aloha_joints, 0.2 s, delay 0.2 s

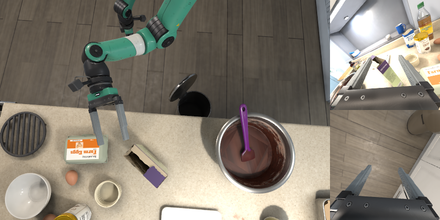R joints -38 29 26 0 -55 38, 275 14 713, 0 0 -100, 0 100 0, 80. L joints 22 25 90 106 77 35, 345 583 1140, -5 99 -15, 90 -2 -44, 80. Torso joints 452. Base. Camera 205 637 1679, -4 -19 -98, -98 19 0
[0.382, 0.434, 1.570, 1.850, 1.337, 0.616, 1.00, -0.661, 0.500, 0.460, -0.001, -0.958, 0.661, 1.00, 0.452, 0.000, 0.000, 0.000]

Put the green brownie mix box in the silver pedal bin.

[0.559, 0.813, 1.268, 2.155, 1.668, 0.850, 1.00, -0.661, 0.501, 0.458, 0.000, -0.959, 0.661, 1.00, 0.452, 0.000, 0.000, 0.000]
